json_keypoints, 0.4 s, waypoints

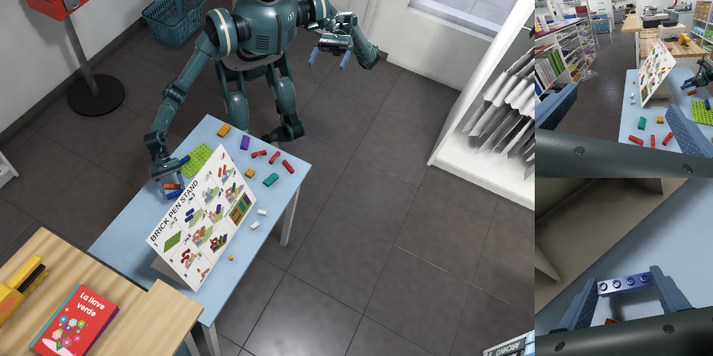R 517 -604 48, 75 2 -66, 2 -100 0, 63. L 446 32 402, 63 -75 -20, -77 -56 -31, 110. Base. Camera 1376 -712 1447, -47 27 -84, 43 90 5
{"right": {"points": [426.1, -605.8, 127.3, 515.7, -562.3, 48.5, 517.3, -645.6, 48.4]}, "left": {"points": [371.0, 122.3, 426.3, 396.3, -4.4, 382.2, 496.3, 68.3, 422.4]}, "base": [0.0, 0.0, 0.000]}

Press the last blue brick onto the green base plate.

{"right": {"points": [363.9, -559.7, 133.1, 443.3, -503.0, 54.1, 459.8, -575.2, 53.5]}, "left": {"points": [371.0, 122.3, 426.2, 396.4, -4.3, 382.0, 496.3, 68.4, 422.3]}, "base": [-0.2, -0.1, 0.000]}
